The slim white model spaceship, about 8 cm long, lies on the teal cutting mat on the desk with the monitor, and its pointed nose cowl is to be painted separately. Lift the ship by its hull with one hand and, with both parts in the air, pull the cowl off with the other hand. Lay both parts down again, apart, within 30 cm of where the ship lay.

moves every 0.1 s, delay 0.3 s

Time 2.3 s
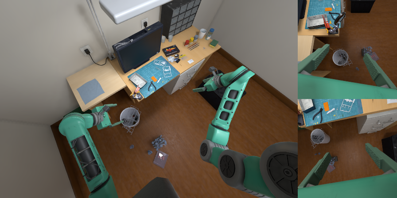C569 R587660337474591532576499565104e575638234 L450660288548580536540516410104e466619184

hold
R501502500501502497500 L501499501
R502506500501504493500 L502498502
R501511500503506489500 L503496503500499499500
R501514501505507486500 L503496504
R499514502507507484500 L504495505500499499500
R497513504509507484500 L506494506501499499500
R493512507511505485500 L507493508501499498500
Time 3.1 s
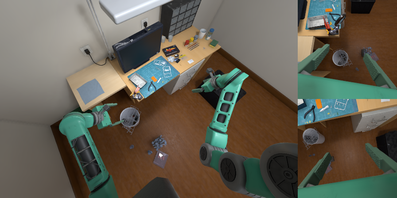C569 R588663337487592536579488560104e574638230 L451659289549579536541516410104e466618184

R490512510514503486500 L508493507500498498500
R485511513516501488500 L509492508500498498500
R481511515517499490500 L511491509500498498500
R476510516518497493500 L511491509500498497500
R473510518519495495500 L511491510499498497493
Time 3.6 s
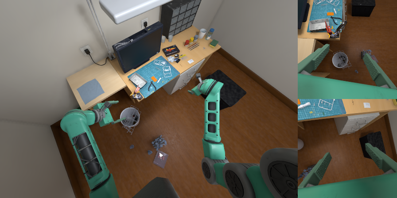C569 R585670341515584552577457547104e574638216 L455655293550578538544515411104e467618185

R470509518519493498500 L512493509499498497500
R468509517519492500500 L512492510500498497486
R468507515518491503500 L512492510500498497500
R467507514517490505496 L512492510500498498478
R468506513516489507500 L512493511500498498500
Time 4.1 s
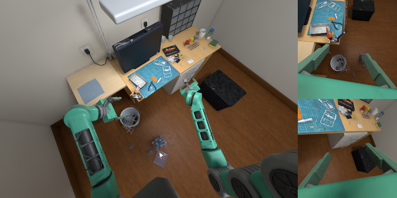C569 R570675351517559579568435534104e580636208 L461651298552576539548512413104e467616188

R469504512515488509493 L512494511501498497480
R471503511513488510500 L512495511501498497500
R474500510512488510500 L512495510500498498500
R482499507509491508500 L509496508500498498500
R492499504 L505498504
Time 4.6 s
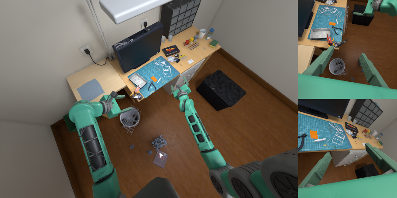C569 R554678357494536593570435529100e581636208 L467647303554573541551510415075e468615190

L501500500
hold
hold
hold
Re499490502
Re499487503
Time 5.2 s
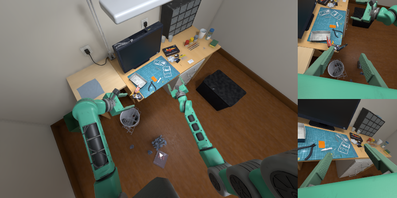C569 R549677359485527595572438530097e580636209 L470646305555572542553509416075e468615191

Re499485504
Re499482504
Re498480505
Re498477506
Re498475507
Re498473507
Re498471508
R497499501501498502496 L502499502500500500493
R488496504505493507500 L507498506500499499500
R481492506508488510493 L511497509501498498486
R478489507508485512500e493489515 L513496511501498497500e502496503
R475490506506481512489e492503514 L513498510500498497484e501506505
R472489504504479513500e493512514 L514498510500497497500e501509505
R473484503504480511497e495512515 L514496511501497497492e502506504
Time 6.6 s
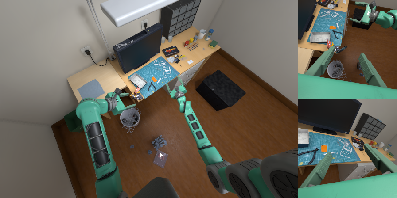C569 R546679360478519596575441529097e579637212 L472649308555571543554509416070e468616192

R476481502504482509500e496511516 L514497510501498497500e502506505
R476480502503482508496 L514498510500498497490
R475480500502481507500 L514498510500498497500
R475482498502480505497 L514500510500498497491
R475484496501480503500 L514501509501498497500
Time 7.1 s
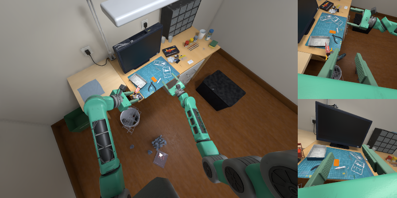C569 R533670363447504585573451548084e576639219 L479646313557568546558506419046e469617194

R475485494500480502496 L514501509501498497500
R474486492499480500500 L513502508500498497500
R475489491498480499497 L511501507500498498500
R476491491497480497500 L510501506500499498500
R478494490497481496496 L509501505500499498500
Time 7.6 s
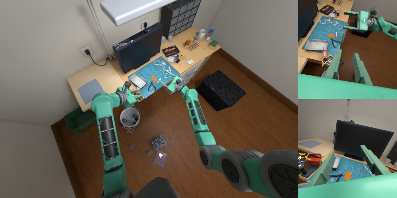C569 R520661361421497562556455569073e575639231 L487645318559565548561503421033e471616196

R478494489496481495500 L508502505500499498500
R479497488495482494497 L507501504500499498500
R481499489495482492500 L506502503
R483501489495482491497 L504501502500499499500
R485502489495483490500 L502501501
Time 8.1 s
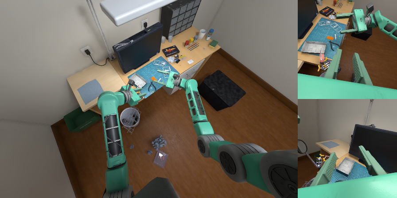C569 R508656356405504532527457586066e574638243 L492646321560562550563501422033e472616197

R487503489494484490500
R488505489494485489500
R490505491494485487500
R492506490494486487500
R494505492494487487500
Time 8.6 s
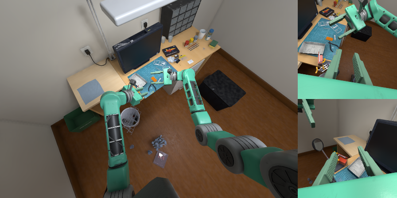C569 R500657351402520501494465593060e572635256 L494647322561562550564500423033e472617197

R495506492494487486500
R497505493494487485500
R499505494494488484500
R500505494495489485500
R500504496496491487500
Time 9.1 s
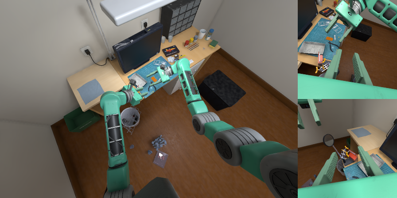C569 R496660346412540474464480591060e568629269 L494647322561562550564500423033e472617197

R501503497497494490500
R501501498499497494500
hold
hold
hold
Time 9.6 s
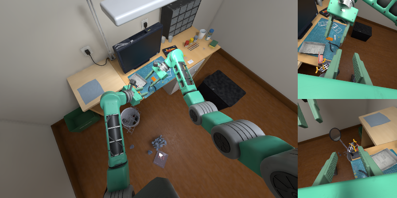C569 R496662344430556456446499584060e563622279 L494647322561562550564500423033e472617197

hold
B500497502
B498489505
B497480510
R502500501 B496471515
B495463519
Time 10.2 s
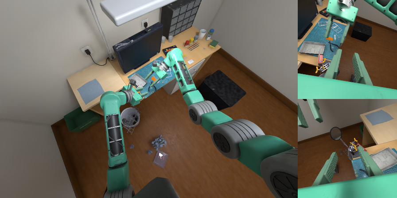C569 R495662343431558456446500584060e563622280 L493647322561562550564500423033e472617197

B494455523
B494448526
B493443529
B493439532
B492436534
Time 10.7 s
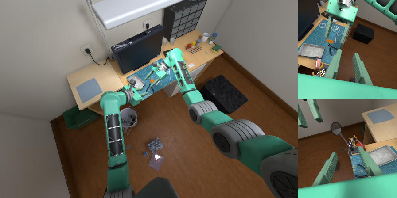C569 R495662343431558456446500584060e561622278 L494647322561562550564500423033e470617196

B492433534
B492431535
B492430536
B492431535
B492435534
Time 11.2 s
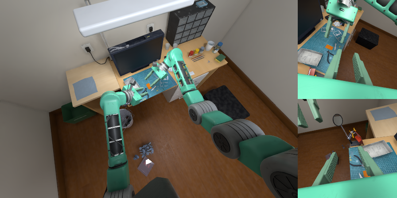C569 R495662343431558456446500584060e562622280 L494647322561562550564500423033e472617197

B493438532
B493442530
B493447527
B494454524
B495461520
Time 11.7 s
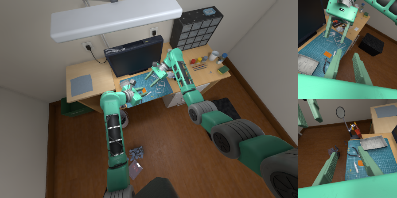C569 R496662343431558456446500584060e560622278 L494647322561562550564500423033e469617196

B496469516
B497477512
B498487507
hold
hold
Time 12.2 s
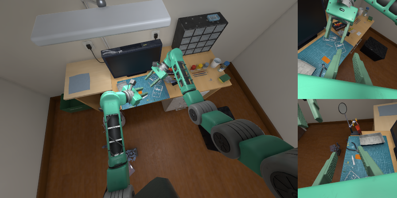C569 R496662343431558456446500584060e562622280 L494647322561562550564500423033e472617197

hold
hold
hold
hold
hold
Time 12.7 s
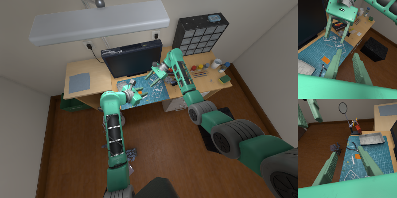C569 R496662343431558456446500584060e562622280 L494647322561562550564500423033e472617197

R500504500e500504500 L500504500e500504500
R500510500e500510500 L500510500e500510500
R500518499e500518500 L500518500e500517500
R500523500e500521500 L500523500e500522500
R500527500e500522500 L500527500e500524499
R500525500e500521500 L500525500e500522499
R500523500e500521500 L500522500e500521500
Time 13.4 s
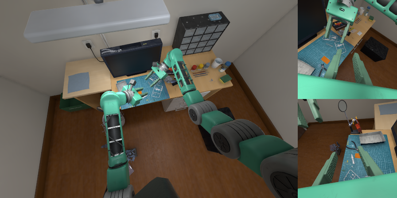C569 R496662343431558456446500584060e562622280 L494647322561562550564500423033e472617197

R500521500e500521500 L500520500e500521500
R500521500e500522500 L500521500e500521500
R500521500e500522500 L500521500e500521500
R500521500e500522500 L500522500e500522500
R500521500e500522500 L500521500e500522500
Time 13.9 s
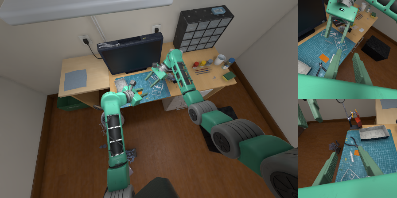C569 R496664343431558456446500584060e562622280 L494649322561562550564500423033e472617197

R500522500e500522500 L500521500e500522500
R500522500e500522500 L500522500e500522500
R500522500e500522500 L500522500e500522500
R500521500e500522500 L500521500e500522500
R500518500e500522500 L500517500e500521500
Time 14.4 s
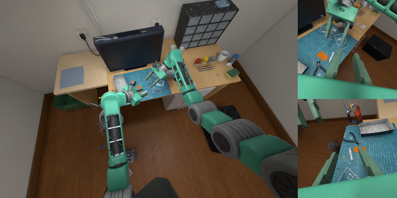C569 R496664343431558456446500584060e562622280 L494648322561562550564500423033e472617197

R500511500e500518500 L500512500e500517500
R500505500
hold
hold
hold
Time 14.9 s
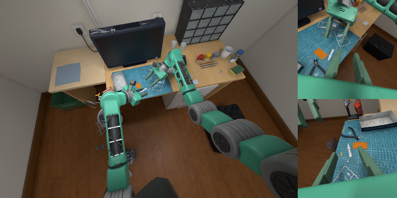C569 R496662343431558456446500584060e562622280 L494647322561562550564500423033e472617197

hold
R499501500500500500471
R496508497
R492516494500499500463
R488522492
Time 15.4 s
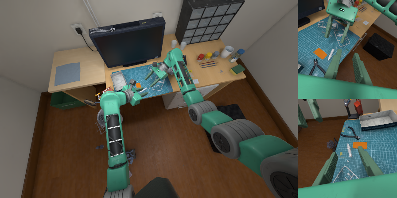C569 R496662343431558456446500584060e562622280 L494647322561562550564500423033e472617197

R487522492500498500500
R488521493
R490519494
R493516495500500500500
R495513496
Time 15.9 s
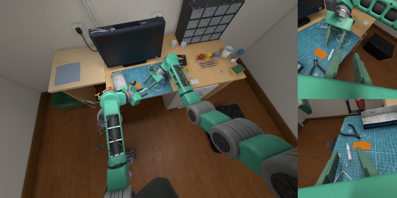C569 R490672340432557454444500583042e560622279 L494647322561562550564500423033e472617197

R496510498
R497508499
hold
hold
hold
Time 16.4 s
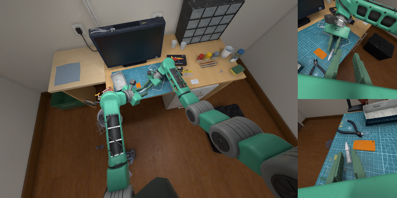C569 R487678338432557454444500583023e559622279 L494647322561562550564500423033e472617197

R500500500500500500477
hold
hold
hold
hold
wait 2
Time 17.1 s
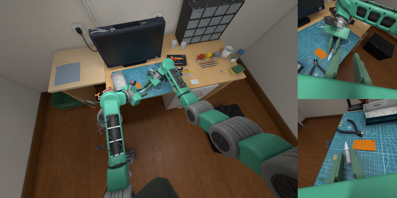C569 R487679338432557454444500583016e559622280 L494647322561562550564500423033e472617197

hold
hold
hold
R500494500 L497499505500499500500
R500487500 L493498510501498499500
R500478500500498500500 L487495515501497499500
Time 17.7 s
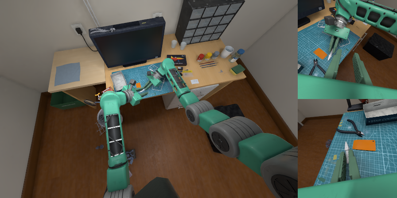C569 R487679338432557454444500583010e559622280 L494647322561562550564500423033e472617197

R501472499500494500500 L483494518501496499500
R501463499500490500500 L482493522502495498500
R501458499500487500500 L485496522502495498500
R501461499500488500500 L492499519502495499500
R501471499499491500500 L499502513501496499500
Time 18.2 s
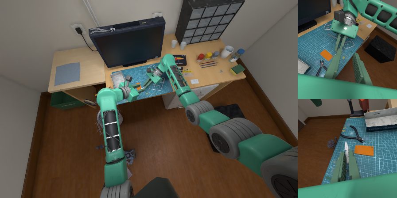C569 R487669338435558451440499580010e559622279 L488645328559560554567500426033e471615201

R501483498499495500500 L502503506
R501493499 L501501503
R500498499
hold
R500500500 L501500500
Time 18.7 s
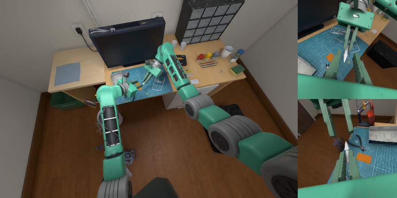C569 R488654337443558442428500570010e556615285 L486645335557558558572499430033e469613206

hold
L500500500
L501504502501500500492
L505511505
L508516506
L507515506
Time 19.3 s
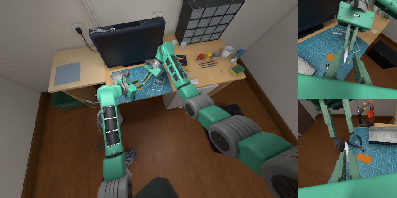C569 R488654337443558442428500570010e556615285 L486645336557558559572500430033e469613206

L505513505
L503510503
L502506502
L501504501500501500500
hold
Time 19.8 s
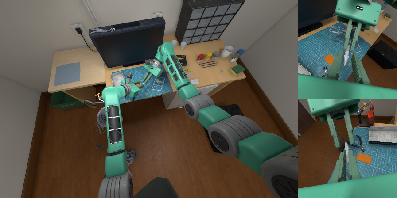C569 R488654337443558442428500570010e556615285 L489651338557557559572500430025e470613208

hold
L500499500500500500476
hold
hold
hold
hold
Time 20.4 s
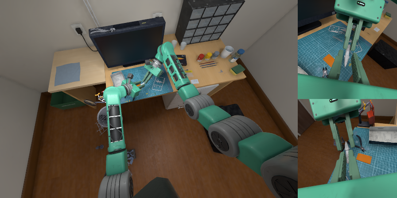C569 R488654337443558442428500570010e556615285 L489653339558557558571500430025e470613209

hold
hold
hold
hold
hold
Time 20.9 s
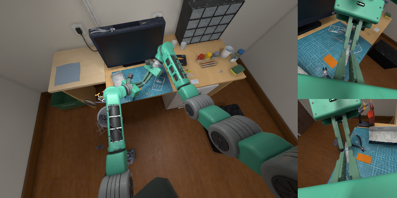C569 R488654337443558442428500570010e556615285 L489653339558557558571500430011e470613209

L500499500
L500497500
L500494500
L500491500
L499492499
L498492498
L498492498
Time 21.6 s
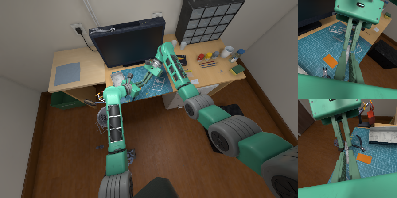C569 R488654337443557441428500570010e556615285 L489652339558557559571500430010e470613209

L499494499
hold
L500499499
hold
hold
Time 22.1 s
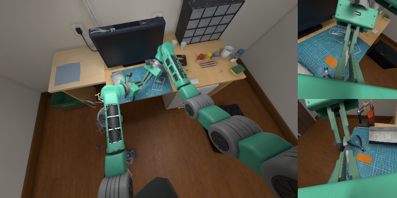C569 R488654337443558442428500570010e556615285 L489648338558557558571500430011e470612208

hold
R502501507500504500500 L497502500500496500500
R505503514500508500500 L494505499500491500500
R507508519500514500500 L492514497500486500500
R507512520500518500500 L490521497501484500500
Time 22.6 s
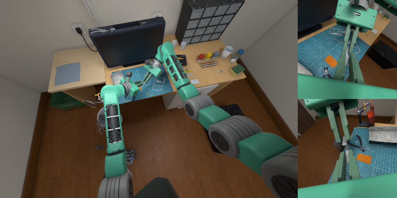C569 R488654337443558442428500570010e556615285 L489647338558557558571500430011e470612208

R507517520500520500500 L490530497501482500500
R506521520500520500500 L490534498500482500500
R506525519501520500500 L492536499500485500500
R505527518501519500500 L494534500501489501500
R504529514500516500500 L495532499500492501500
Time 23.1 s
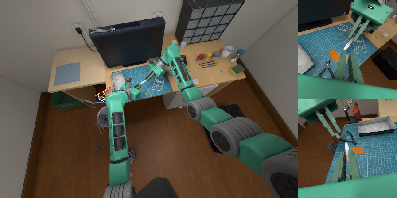C569 R491658346430557457447500585010e560619282 L484656337543557570585500448009e473618199

R503527510500512500500 L497527499
R502523507 L498522500500498500500
R501520503 L499518500
R501514501 L500514500
R501510500 L500509500
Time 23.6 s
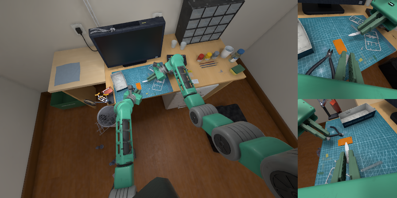C569 R493672354421557479474500597010e564625276 L481673337529557577593501464009e474622195

R500505501 L500505500
hold
hold
hold
R500500500500500500511 L500500500500500500512
